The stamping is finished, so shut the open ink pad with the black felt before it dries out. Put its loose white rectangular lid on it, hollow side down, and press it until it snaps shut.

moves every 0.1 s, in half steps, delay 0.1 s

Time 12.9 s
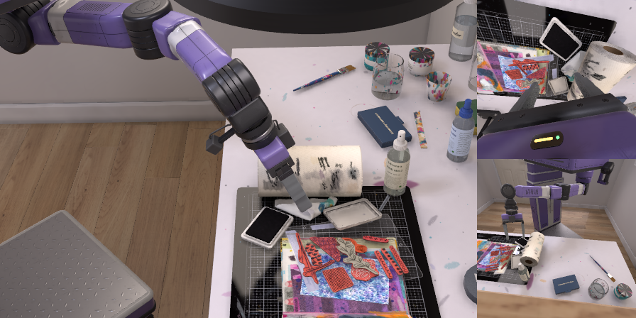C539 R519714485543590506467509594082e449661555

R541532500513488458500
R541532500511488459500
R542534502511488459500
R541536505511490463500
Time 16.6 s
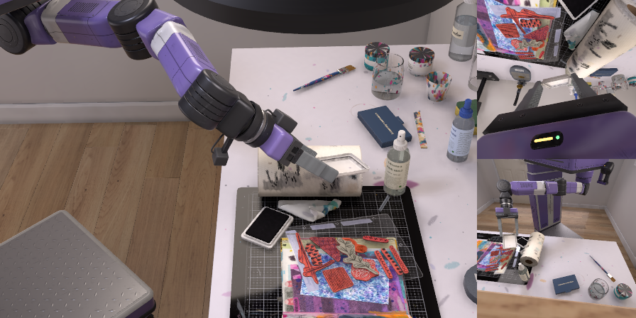C539 R529696486568571516459519589069e444657549

R480484593467486540500e549474625
R481498595467486540500e544490622
R481500595465486540500e538502623
R481498595466486542500e529512618
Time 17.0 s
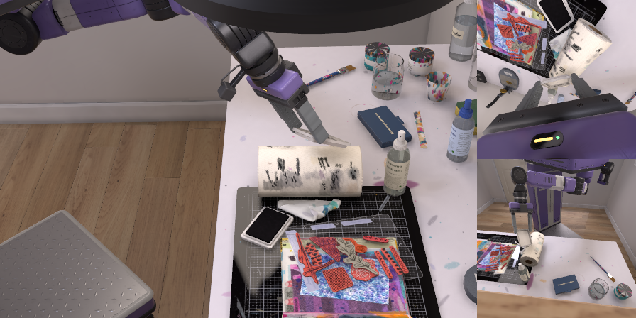C539 R525693506544590501444527578069e454650575

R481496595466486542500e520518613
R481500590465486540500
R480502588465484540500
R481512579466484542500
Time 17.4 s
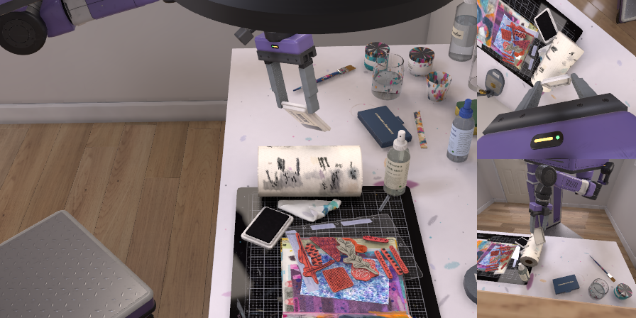C539 R520692528513596476426526562069e460656606

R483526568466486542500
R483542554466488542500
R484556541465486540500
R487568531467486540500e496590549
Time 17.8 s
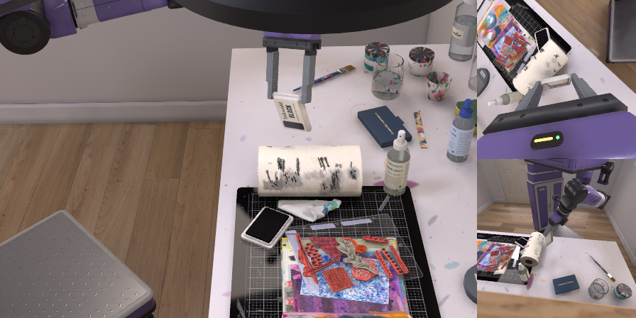C539 R516701540488586451414515548069e460672621

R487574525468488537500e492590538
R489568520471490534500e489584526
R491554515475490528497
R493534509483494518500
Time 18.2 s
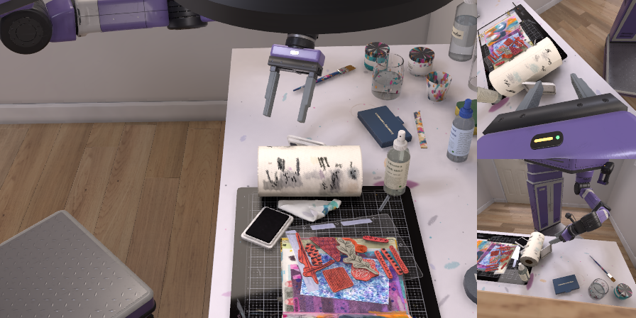C539 R514716545473567431408502538067e458691628

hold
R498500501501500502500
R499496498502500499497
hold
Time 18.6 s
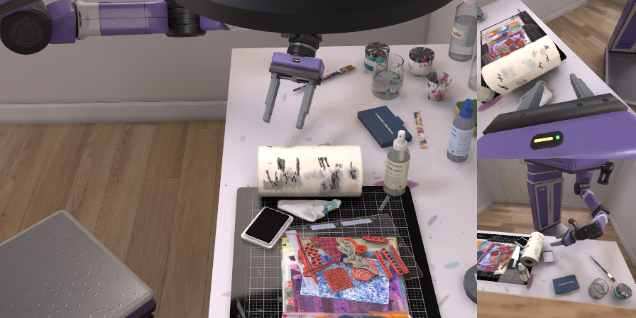C539 R514718546471565429407500537061e457693628

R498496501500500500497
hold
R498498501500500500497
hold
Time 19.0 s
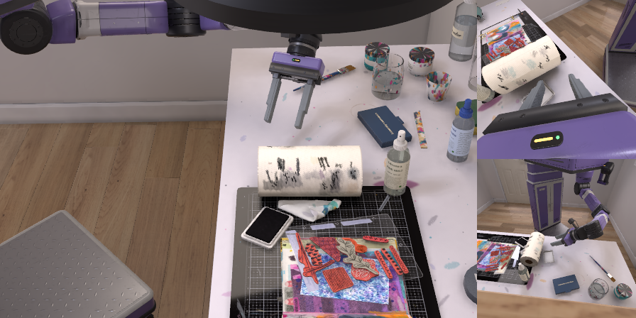C539 R514718546471564429407500537055e457693628

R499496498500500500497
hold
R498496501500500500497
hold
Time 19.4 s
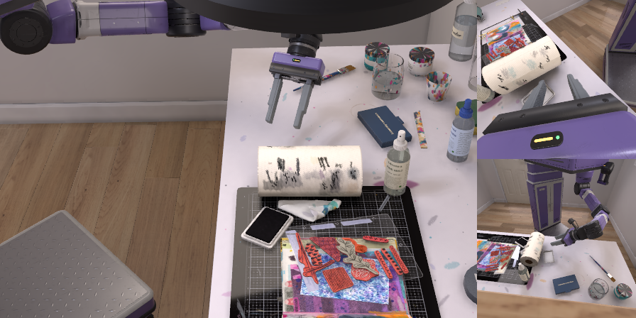C539 R514718545471564429407500537049e458693628

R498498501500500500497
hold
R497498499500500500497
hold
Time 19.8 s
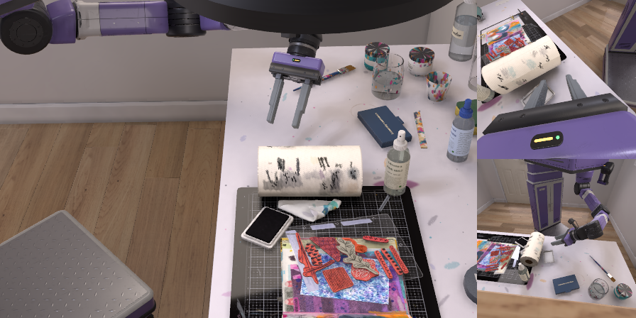C539 R514718546471564429407500537043e457693628

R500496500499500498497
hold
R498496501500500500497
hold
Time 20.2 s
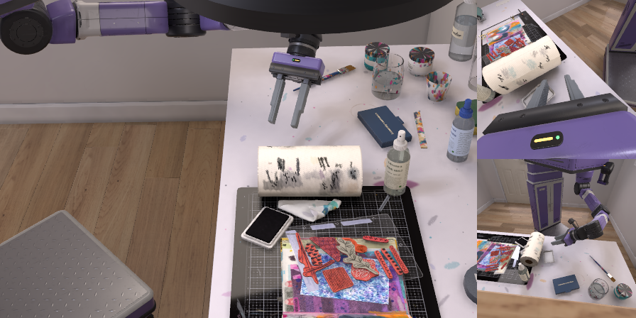C539 R514718546472564429407500537037e457693628

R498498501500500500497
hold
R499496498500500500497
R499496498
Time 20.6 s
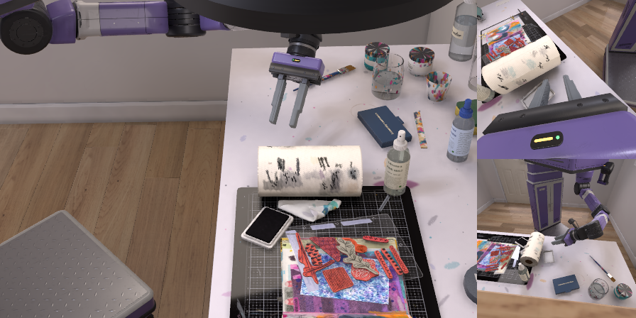C539 R514718546471564429407500537031e457693628

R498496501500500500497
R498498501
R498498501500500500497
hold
